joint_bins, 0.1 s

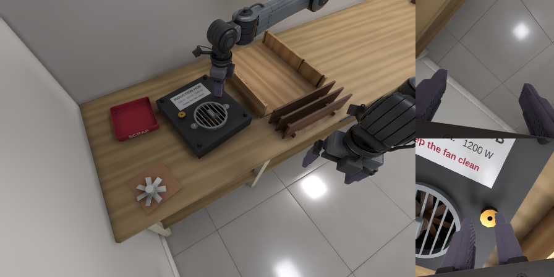R joints -19 -12 30 113 -1 -90 -129, 261 -380 96, 0 0 -100, -99 -14 0, 27. L joints 14 -8 -28 83 -2 -99 31, 463 7 162, 0 0 -100, 0 100 0, 94. Torso joints 639. Base. Camera 764 -181 628, -46 -23 -85, -43 90 -1

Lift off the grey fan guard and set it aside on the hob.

135 139 113 121 158 124 140 62 128 128 128 128 128 128 128 255 128 128 128 128
